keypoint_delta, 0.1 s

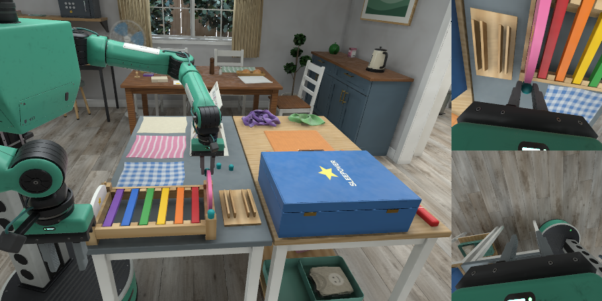R -277 449 377, -1 100 -1, -99 -1 -11, 40. L -45 553 885, 0 100 1, -100 0 -10, 22. Base. Camera 688, 2 47 88, 100 -4 0

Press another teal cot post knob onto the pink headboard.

R500500500 L500508499523500502480500498 B500500500
